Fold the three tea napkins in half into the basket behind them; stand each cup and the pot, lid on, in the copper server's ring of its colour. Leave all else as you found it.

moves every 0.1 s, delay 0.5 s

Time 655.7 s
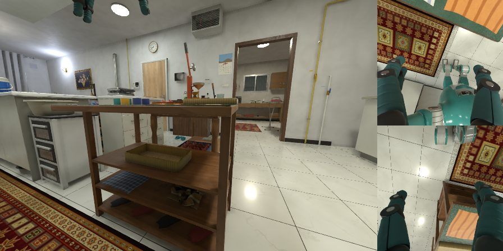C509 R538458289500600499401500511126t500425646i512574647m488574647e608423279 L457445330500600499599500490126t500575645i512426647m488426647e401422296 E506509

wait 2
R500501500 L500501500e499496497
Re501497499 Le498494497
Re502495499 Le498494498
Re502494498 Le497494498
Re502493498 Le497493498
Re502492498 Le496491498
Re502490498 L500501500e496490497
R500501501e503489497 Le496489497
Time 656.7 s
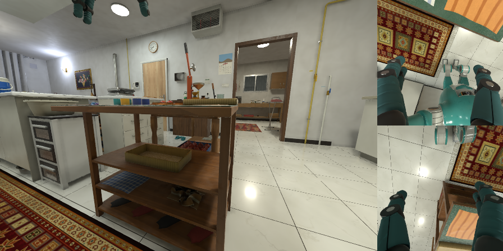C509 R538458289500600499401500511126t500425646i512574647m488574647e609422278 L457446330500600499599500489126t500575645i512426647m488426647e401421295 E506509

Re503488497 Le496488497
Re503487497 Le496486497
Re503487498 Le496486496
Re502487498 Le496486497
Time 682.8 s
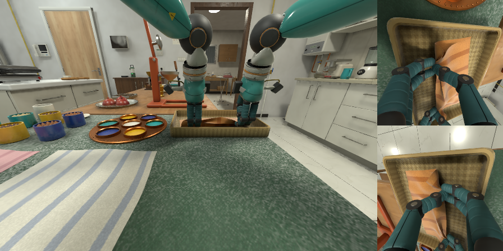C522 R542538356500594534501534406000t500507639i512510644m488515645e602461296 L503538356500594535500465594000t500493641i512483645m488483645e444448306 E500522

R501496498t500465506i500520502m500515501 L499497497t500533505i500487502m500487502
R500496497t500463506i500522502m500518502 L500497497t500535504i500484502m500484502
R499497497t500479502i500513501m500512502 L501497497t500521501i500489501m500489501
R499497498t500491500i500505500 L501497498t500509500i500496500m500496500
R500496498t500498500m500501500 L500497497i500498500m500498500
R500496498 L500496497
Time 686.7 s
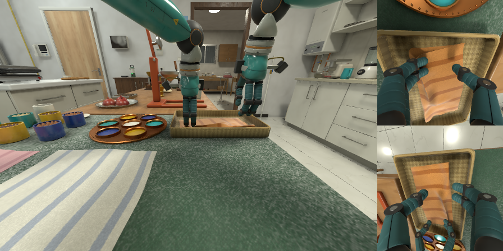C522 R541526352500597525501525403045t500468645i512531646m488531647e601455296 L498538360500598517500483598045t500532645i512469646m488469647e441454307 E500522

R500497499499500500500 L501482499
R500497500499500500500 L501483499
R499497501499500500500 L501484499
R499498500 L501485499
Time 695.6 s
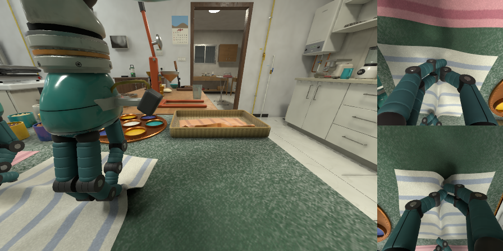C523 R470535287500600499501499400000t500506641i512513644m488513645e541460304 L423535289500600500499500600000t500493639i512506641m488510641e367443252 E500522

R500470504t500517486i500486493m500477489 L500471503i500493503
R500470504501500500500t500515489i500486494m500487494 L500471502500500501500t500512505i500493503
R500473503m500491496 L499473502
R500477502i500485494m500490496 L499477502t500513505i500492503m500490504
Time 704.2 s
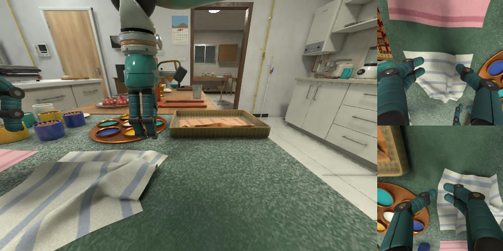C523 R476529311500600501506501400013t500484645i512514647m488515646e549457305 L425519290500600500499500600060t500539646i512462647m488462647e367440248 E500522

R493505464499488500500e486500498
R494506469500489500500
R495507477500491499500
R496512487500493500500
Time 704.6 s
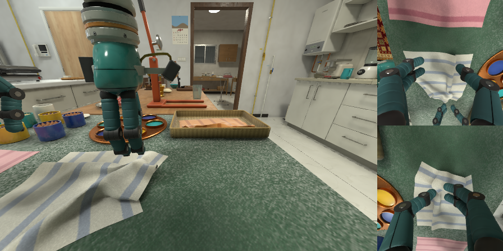C523 R473529295500600501522501403013t500484645i512514647m488515646e546457304 L425520290500600500499500600060t500539646i512462647m488462647e367440248 E500522

R498518496499495500500
R499520500
R500520501
R500515501
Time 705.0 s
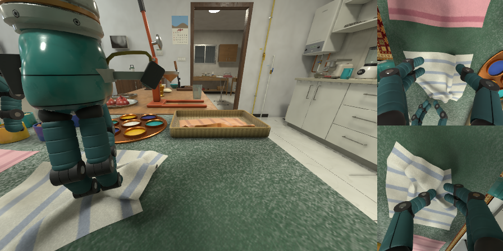C523 R471531280500600501539501408013t500484645i512514647m488515646e539457304 L425519290500600500499500600060t500539646i512462647m488462647e367440248 E500522

R500509500
R500504500
Ri500501500
R500503499
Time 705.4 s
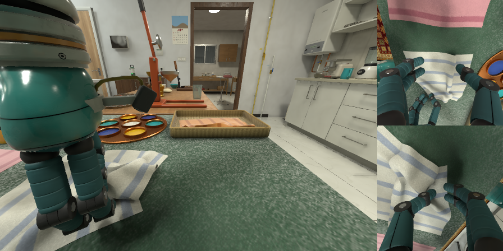C523 R470539278500600500544500410013t500484645i512514647m488515646e538463304 L425519290500600500499500600060t500539646i512462647m488462647e367440248 E500522

R501503498500501500500
R502503495500503500500m500500501
R504503492500504500500
R505503489499505500500i500502501
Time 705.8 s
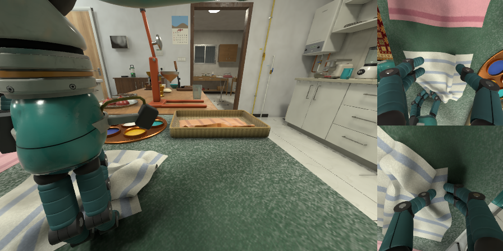C523 R470541278500600500544500410013t500484645i512514646m488515646e538464304 L425519290500600500499500600060t500539646i512462647m488462647e367440248 E500522

R506503488498506499500t500504499i500501500
R506504487498506499500t500506499
R506504486498506499500t500507499
R505504486498506499500t500509498e499500500
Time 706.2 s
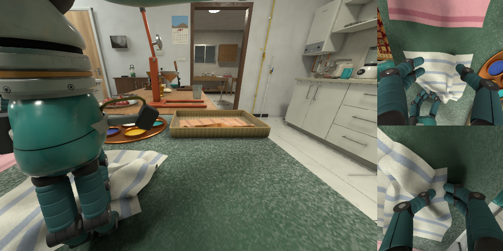C523 R470541278500600501542501409015t500481646i512514646m488514646e538464304 L425519290500600500499500600060t500539646i512462647m488462647e367440248 E500522

R505504486498506499500t500510498i500499500
R505504486497506499500t500511497
R504504486497506499500t500510497
R504504486497506499500t500510497
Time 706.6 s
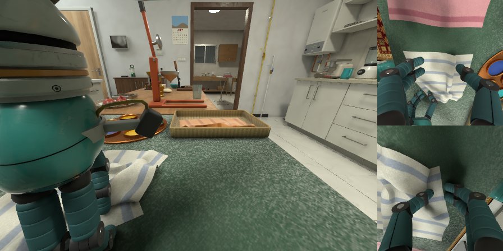C522 R474543277499600500534501406019t500479647i512516646m488515647e540466307 L426521293500600500499500600060t500539646i512462647m488462647e369442251 E500522

R504504485497506499500
R503503485498506499500
R503503486498505499500m500501500
R502503488498505499500t500504499
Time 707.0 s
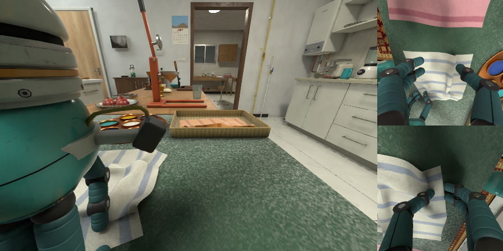C522 R475543272499600499525499403015t500482646i512515646m488515647e539465307 L426521293500600500499500600060t500539646i512462647m488462647e369442251 E500522

R502503489498505499500t500502500
R502503491498503500500t500501500m500502500
R502503493498502500500t500501500m500501500 L500500500
hold
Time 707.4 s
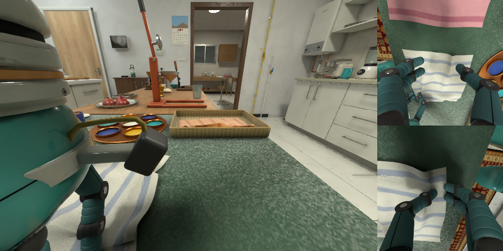C523 R475542264500600498516498401009t500488644i512515646m488513646e536465303 L425519290500600500499500600060t500539646i512462647m488462647e367440248 E500522

R502504496498500499500t500503499
hold
hold
hold
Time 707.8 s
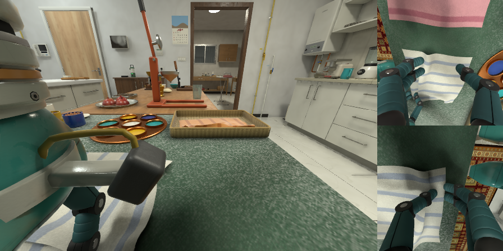C522 R477543264499600497510497401012t500485645i512514646m488515647e538467306 L426521293500600500499500600060t500539646i512462647m488462647e369441251 E500522

R501501497t500495499i500509500m500508500 L501501500t500495500i500505500m500505500
R502498497499500499500t500485499i500517500m500516500 L502502499
R501492500t500482499i500515500 L504504498500501499500t500499500i500501500m500501500
R500486503500501500500t500488500m500509500 L505506498t500491498i500507499m500507499
R500484505501502500500t500496501 L506508497499502500500t500499500i500501500m500501500
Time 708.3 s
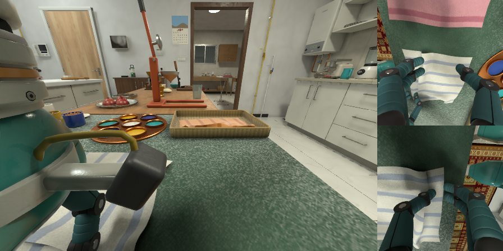C522 R477543264500600496509496401014t500483646i512514646m488515647e538467306 L426521293500600500499500600060t500539646i512462647m488462647e369442251 E500522

R500484508502503500500 L508510497t500492499i500506499m500506499
R500486514502504500500 L509511496500502500500t500502500i500499500m500499500
R500489519502505500500 L509511496500502500500t500502500
R501494521502505500500e508491501 L509510496500502500500
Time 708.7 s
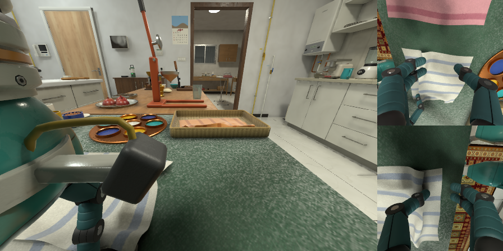C523 R475538260500600496509496400044t500468645i512530646m488530647e536464303 L426521290501600500500500600052t500535646i512466647m488466647e367440250 E500522

R500497523502505500500 L509510496500502500500m500498500
R500499523501506499500 L509511496500502500500
R500500521500506499500 L508510497500502500500
R500502518500505500500 L507509497500502499500
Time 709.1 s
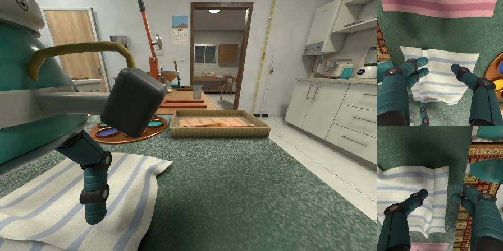C522 R477533269500600499503499400045t500468646i512531646m488530647e541461307 L432527291500600499503501600046t500532645i512468646m488469646e371441258 E500522

R500502514500503500500 L506507497e504498507
R500502510500502500500 L504504498500501500500
R500502506 L502502499
R500501502500501500500
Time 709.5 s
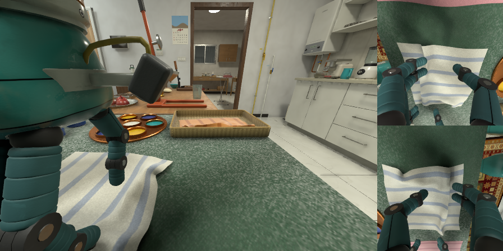C523 R475531276501600500494500400045t500468646i512531646m488531647e542458304 L434530287500600499506501600049t500533645i512467646m488467646e372440260 E500522

L500501500
R500500500
hold
R500501500t500501500 Lt500497500i500503500m500504500
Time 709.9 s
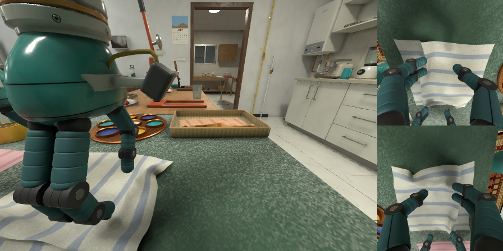C522 R477533284501600500491500400045t500468646i512531646m488531647e546460308 L437534289500600500508500600049t500533645i512467646m488467646e375441266 E500522

R500505500t500506498i500496499m500496499 L500504500t500493499i500505499m500506499
R501510500t500502500i500498500m500498500 L500509501t500498500i500503500m500503500
R501513500t500507498i500495499m500494499 L500512502t500491498i500507499m500506499
R501513499t500499500i500501500m500500501 L500512502t500502501i500500501m500499501
R501513499t500499501i500500501 L500511501t500502501
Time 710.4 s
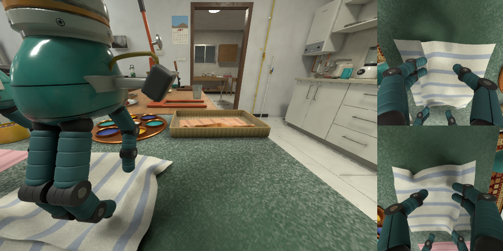C523 R475532281501600500490500400045t500468646i512531646m488531647e544459305 L436533286500600499508500600048t500533645i512468646m488467646e373440263 E500522

R501512499t500497501m500502500 L501510500
R500508500m500501500 L500508500m500499500
R500505500 L500506500
R500505500 L500504500
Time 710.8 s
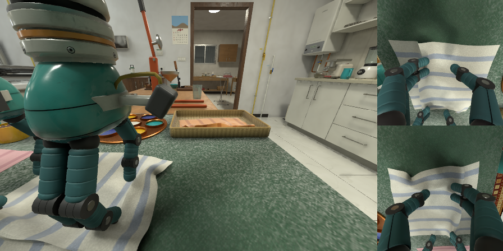C523 R475537281501600500490500400036t500473644i512527646m488526646e544462305 L436537286500600499508501600036t500526644i512473646m488473646e374442266 E500522

R500505500 L500503501
L500503501i500499500
Ri500501500
hold
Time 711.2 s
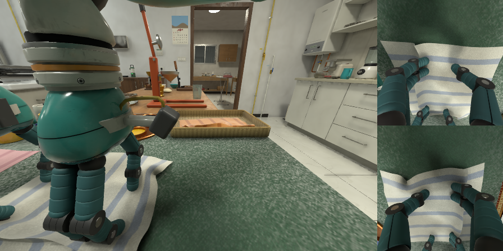C523 R476541280501600500490500400040t500470645i512528647m488528647e544464305 L436541287500600499508501600042t500530646i512471647m488471647e375443268 E500522

Lt500501500
hold
Rt500508500i500492500m500492500 Lt500492500i500507500m500508500
Rt500512500i500489500m500489500 Lt500488500i500511500m500512500
Ri500489500m500489500 Lt500488500i500511500
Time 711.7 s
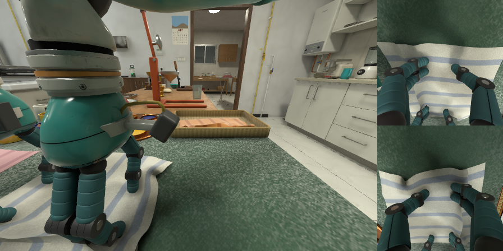C523 R475541280500600499490499400040t500470645i512528646m488528646e544465305 L436541287500600499508501600042t500530645i512471646m488470646e375444268 E500522

Rt500512496i500489497m500489497 Lt500494500i500510500m500500499
Rt500523489i500480493m500477492 Lt500496500i500505500m500499499
Rt500530483i500475489m500469488 Lt500493498i500503499m500507498
Rt500523487m500477491 Lt500481492i500513495m500518496
Rt500512495i500488496m500487496 Lt500471484i500523490m500526491
Rt500507498i500492498m500492498 Lt500473484i500525490m500524491
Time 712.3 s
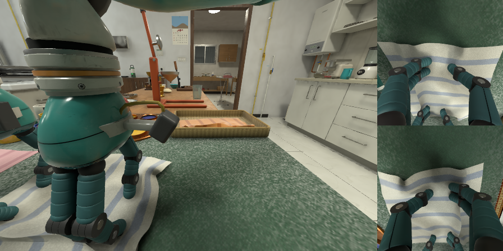C523 R475541280500600499491499400023t500481645i512520647m488524647e544465305 L436541286500600499508501600026t500520646i512480646m488474647e375443268 E500522

Rt500503500i500496499m500496499 Lt500486493i500515495m500514495
Rt500499502i500498500m500498500 Lt500493498i500509498m500508499
Rt500497503i500500501m500500501 Lt500497500i500505499m500503500
Rt500495503i500501501m500501501 Lt500501502i500502500m500501501
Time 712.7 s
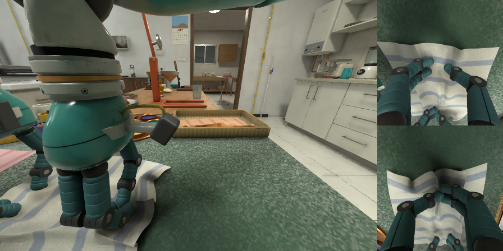C523 R476542280501600500490500400000t500497638i512507642m488507642e544465305 L436541287500600499508501600005t500508641i512487644m488484644e375444268 E500522

Rt500496503i500501501m500501501 Lt500503503i500501501m500499501
Rt500497502i500502501m500502501 Lt500504503i500500501m500498501
Rt500497502i500503502 Lt500505503m500498501
Rt500498501i500501501 Lt500503502
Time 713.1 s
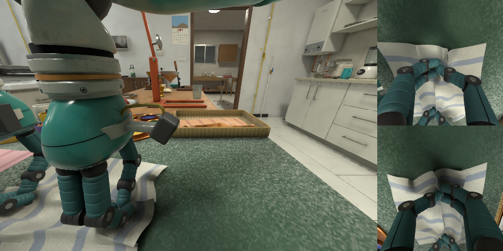C523 R476542280501600500490500400000t500496640i512508644m488508644e543465305 L436542287500600500508500600000t500501639i512492644m488491644e375444268 E500522

Rt500507497i500494498m500494498 Lt500493497i500508497m500507498
Rt500518490i500486494m500485494 Lt500481489i500516492m500516493
Rt500526483i500479489m500478489 Lt500475483i500522488m500521489
Rt500525483i500479489 Lt500476484m500519490
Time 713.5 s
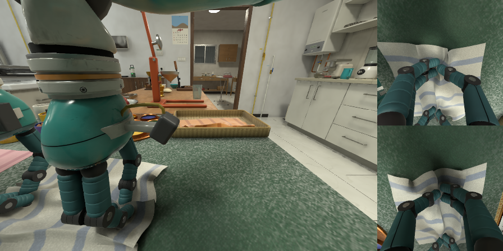C523 R476542280500600500490500400000t500493643i512508645m488508644e543465305 L436541287500600500508500600000t500503641i512491645m488489645e375444268 E500522

hold
Lt500477484
hold
hold
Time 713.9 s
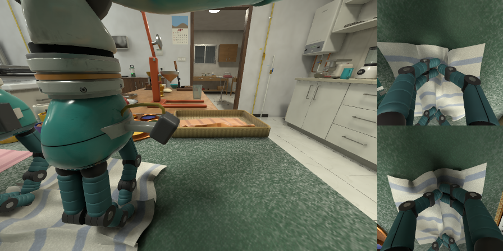C523 R476542280501600500490500400000t500495643i512506644m488506644e543465305 L436542287500600500508500600000t500503642i512493644m488492644e375444268 E500522

R500498500 L499498500
R500495500 L499495500
R501490501 L500491500
R501485501 L500486501
R501479502 L500481501
R501475503e504482499 L500477501e497489489
R501472505e505480499 L500473502
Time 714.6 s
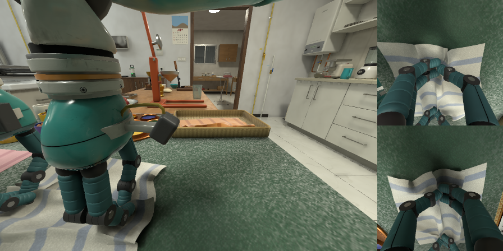C523 R475541280501600500490500400000t500496642i512505644m488505644e544464305 L436541287500600500508501600000t500502642i512493644m488493644e375443267 E500522

R502470507500499500500e507481499 L501471504
R503470509500498500500 L501471507500498500500
R504471512500497500500 L502471509500497500500
R504472514500496500500 L503472511500497501500
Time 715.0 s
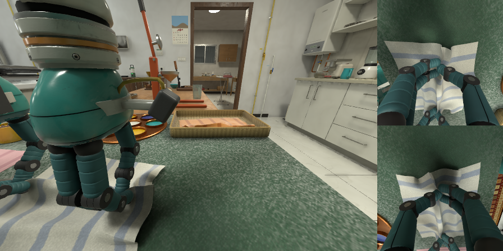C523 R476534281500600500490500400000t500496642i512505644m488505644e545459305 L436534287500600500508500600000t500502642i512493644m488493644e374440263 E500522

R505474516500496500500 L503474512500497501500
R507477518500497500500 L505476514500497500500
R510479519500497499500 L507479515e509489506
R512483519 L510483517500498500500
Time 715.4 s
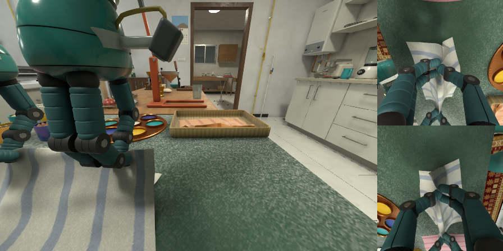C522 R479522288500600500492500400000t500496642i512505644m488505644e550453308 L438522292501600500506500600000t500502642i512493644m488493644e375438262 E500522

R513486519500499500500 L511486517
R513489517500499500500 L511489515499498501500
R511493514 L509492513
R508496509 L506496509500499500500
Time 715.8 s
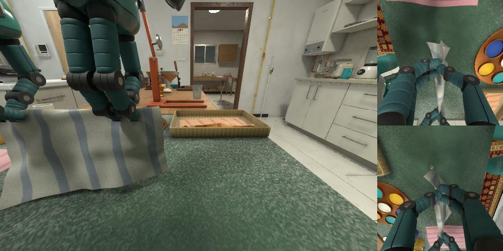C523 R479510292500600500498500400000t500496642i512505644m488505644e554447304 L439510295501600500502500600000t500502642i512493644m488493644e375432260 E500522

R505498506 L503498505
Re502497499 L501500502
hold
R501501500
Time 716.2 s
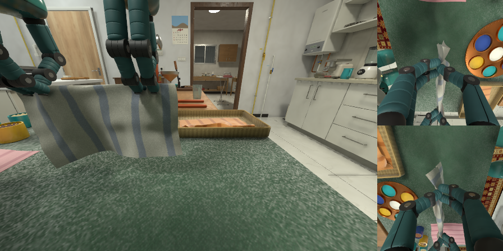C523 R484504300500600500500500400000t500496642i512505644m488505644e559445303 L444503301500600499500501600000t500502642i512493644m488493644e381429266 E500522

hold
hold
hold
hold
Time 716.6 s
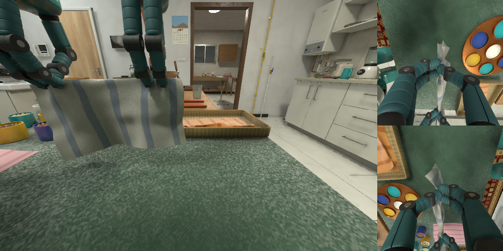C522 R487504305500600500500500400000t500496642i512505644m488505644e562446306 L447504307500600499500501600000t500502642i512493644m488493644e384429271 E500522

hold
hold
hold
hold
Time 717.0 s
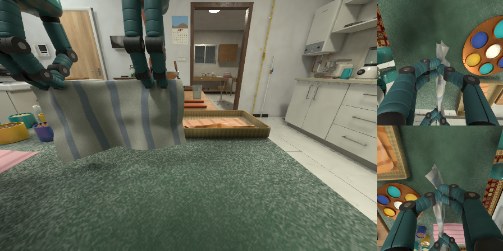C522 R487504305500600500500500400000t500496642i512505644m488505644e562446306 L447504306500600499500501600000t500502642i512493644m488493644e384430270 E500522

hold
hold
hold
hold
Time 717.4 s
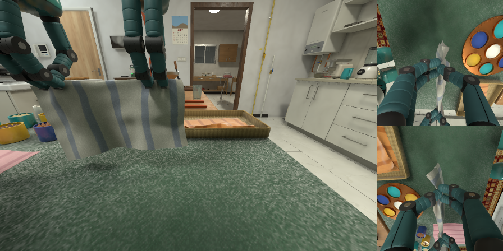C522 R487504305500600500500500400000t500496642i512505644m488505644e562446306 L447504306500600499500501600000t500502642i512493644m488493644e384430270 E500522

hold
hold
hold
hold
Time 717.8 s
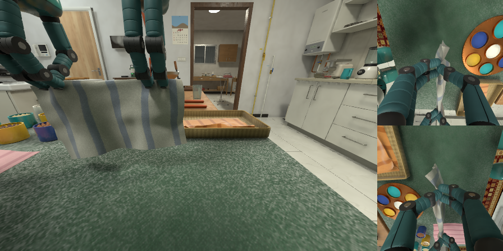C522 R487504305500600500500500400000t500496642i512505644m488505644e562446306 L447504306500600499500501600000t500502642i512493644m488493644e384430270 E500522

hold
hold
R501501501 L500501502
R502500503 L502500503501500500500
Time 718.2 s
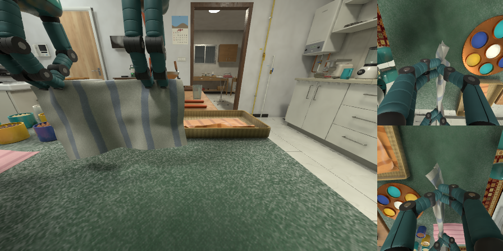C522 R487504305500600500500500400000t500496642i512505644m488505644e562446306 L447504306500600499500501600000t500502642i512493644m488493644e384430270 E500522

R506499506501500500500 L506499505
R510499508 L510498508501500500500
R515498512502500500500 L515498511502500500500
R519497515503500500500 L518497514502500500500
R523496518503500500500 L521495518503500500500
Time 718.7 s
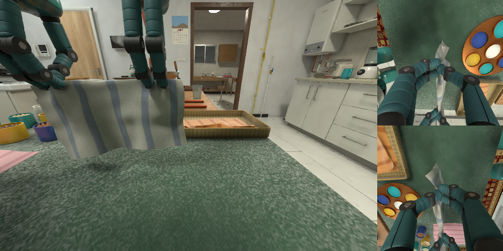C522 R488504305500600500500500400000t500496642i512505644m488505644e562446306 L447504307500600500500500600000t500502642i512493644m488493644e384429271 E500522

R525496521503500499500 L525495521504499500500
R529496525504500499500 L528495524504499500500e528492518
R532497529505500500500e527497493 L530495527505500500500
R533497531505500500500 L532496530506500500500
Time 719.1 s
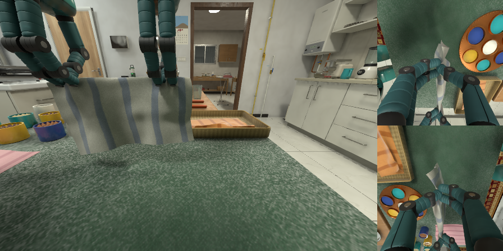C522 R493503310500600503501503400000t500496642i512505644m488505644e569446306 L453503311500600502500498600000t500502642i512493644m488493644e390428276 E500522

R533497533506500500500 L533497532506500500500
R534500533506500500500 L532499534506500500500
R534501534507500499500 L533501535507500500500
R534503535507500499500 L533501535507500500500
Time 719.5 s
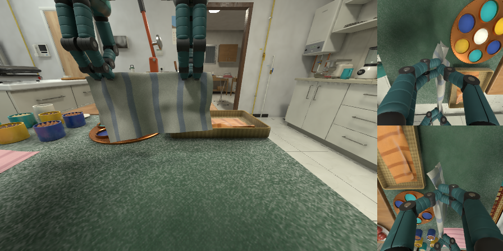C522 R504502320500600508501508400000t500496642i512505644m488505644e579446303 L464500321500600507499493600000t500502641i512493644m488493644e401425284 E500522

R534503536507500500500 L532501535508500500500e537504514
R532504537507501500500 L530501536508500499500e535504511
R528505537507501499500 L527501538508500499500
R523506536507500499500e507504497 L522502538508500500500
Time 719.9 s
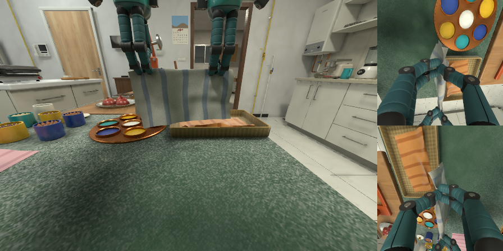C522 R518500335500599517501517401000t500496642i512505644m488505644e590447300 L478499335500599515499485599000t500502641i512493644m488492644e417425293 E500522

R518506535507500500500e503504499 L517502537508500500500
R514507533507500500500e499506502 L512505534507500500500
R510509530506500500500 L509507531506500500500
R507512526505500500500 L506510527505500500500
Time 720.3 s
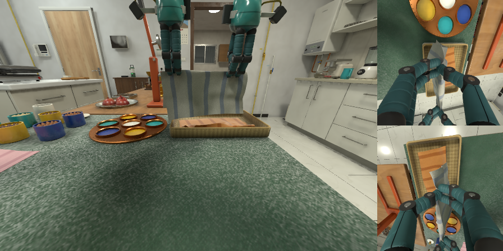C523 R530501348500596526501526404000t500496642i512505644m488505644e595448294 L491498347500597525499475597000t500502641i512493644m488492644e430426295 E500522

R505511523505500500500 L504509524505500500500
R503509519504500500500 L502507520505500500500
R502507514503500500500t500524484 L500506516504500500500
R501504510 L499504511
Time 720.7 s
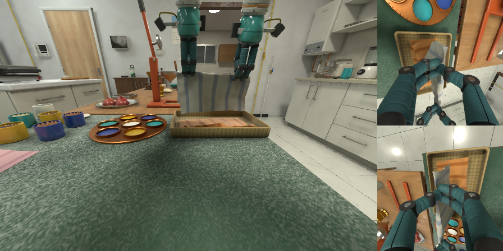C523 R538503363500594535501535406000t500496642i512505644m488505644e595451295 L498499363500594535499465594000t500502641i512493644m488492644e441432298 E500522

R500503506501501500500 L499503507
R499502503501501500500 L498501504501500500500
hold
hold
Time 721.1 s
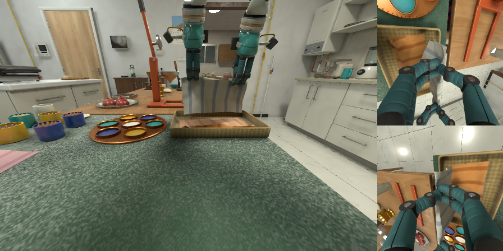C523 R540508372500591541501541409000t500496642i512505644m488505644e593454296 L500503372500592540499460592000t500502641i512493644m488492644e446437300 E500522

hold
hold
R500500500500500500500
hold
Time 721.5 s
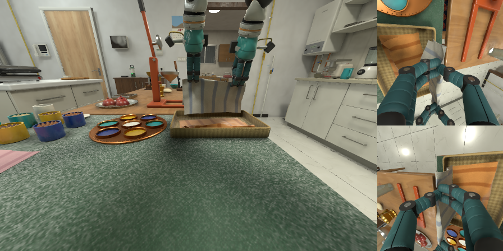C522 R542510378500591542501542409000t500496642i512505644m488505644e594456300 L502505378500591541499459591000t500502641i512493644m488492644e448440304 E500522

R499501500 L498501500
R499503500 L498503500
R499505499 L497505501
R498508499 L496508500
